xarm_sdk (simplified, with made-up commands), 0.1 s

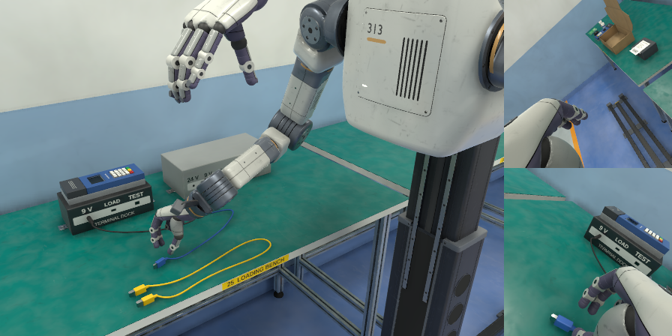R 418 -387 47, 24 -6 -97, 32 -94 14, 24, tips 15 27 124, 24 66 125, 6 66 125, -10 40 66, -21 39 60. L 449 -46 526, 0 0 -100, -100 0 0, 96, tips 15 12 123, 21 -106 124, 4 -106 125, -13 -107 122, -28 -104 102. Base. Camera 742 472 677, -51 -75 -43, -82 57 -1
right.set_servo_cartesian([418.0, -386.6, 47.5, 171.7, -12.1, 20.8])
right.set_gripper_position(212)
right.move_thumb(15.1, 27.3, 124.3)
right.move_index(23.8, 66.2, 125.3)
right.move_middle(5.8, 66.2, 124.8)
right.move_ring(-9.8, 39.9, 65.9)
right.move_little(-21.1, 38.8, 59.5)
left.set_servo_cartesian([448.5, -45.7, 526.2, -180.0, 0.0, -90.0])
left.set_gripper_position(850)
left.move_thumb(15.0, 12.0, 123.1)
left.move_index(21.1, -105.6, 124.2)
left.move_middle(4.0, -106.2, 125.3)
left.move_ring(-12.6, -106.9, 121.5)
left.move_little(-28.2, -104.4, 102.2)
base.move(0.0, 0.0, 0.0)

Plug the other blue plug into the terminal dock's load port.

right.set_servo_cartesian([424.1, -384.7, 27.8, 172.5, -12.0, 20.7])
right.set_gripper_position(211)
right.move_thumb(15.3, 26.8, 124.3)
right.move_index(23.7, 66.3, 125.2)
right.move_ring(-9.9, 40.1, 65.4)
right.move_little(-20.8, 38.8, 59.6)
left.set_servo_cartesian([448.9, -45.7, 526.1, -180.0, 0.0, -90.0])
